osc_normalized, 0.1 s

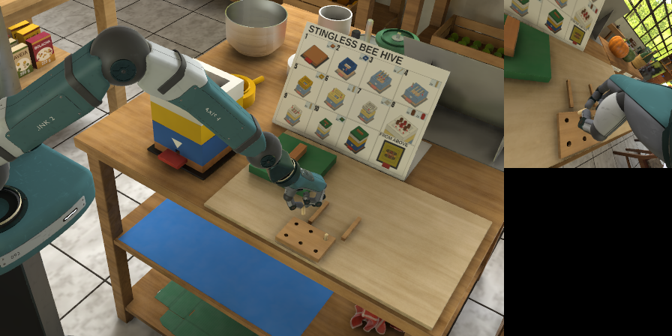R 475 500 76, 0 0 -100, 65 76 0, 0, tips 17 35 106, 19 54 108, 7 44 65. Base. Camera 904 -393 1053, -41 63 -66, 82 57 4

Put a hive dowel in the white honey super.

[-0.117, 0.028, 0.073, 0.000, -0.004, 0.048, 1.00, 0.000, 0.000, 0.000, 0.000, 0.000, 0.000, 0.000, 0.000, 0.000, 0.000, 0.000, 0.000]
